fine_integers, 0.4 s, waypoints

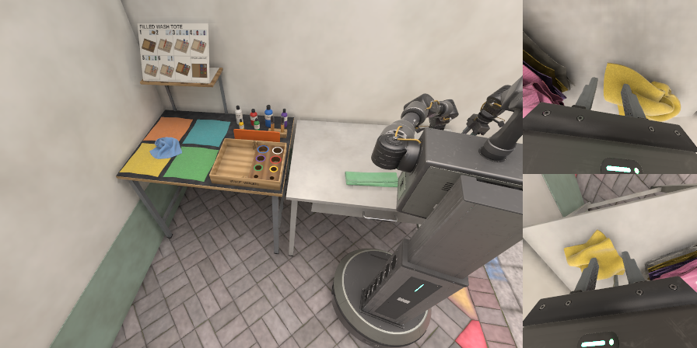R 684 -176 902, 0 17 -98, -97 -23 -4, 43. L 636 -37 827, 4 -18 -98, 99 -14 7, 43. Base. Camera -699 402 1855, 60 29 -74, 37 -93 -6
68356,-17570,90188,-23597,18579,1677,4287,63606,-3662,82711,22492,19478,-1283,4323,0,0,0

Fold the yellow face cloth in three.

68347,-17578,90188,-23597,18579,1679,4287,63802,-3641,80783,22478,19484,-1266,4323,-1,0,0
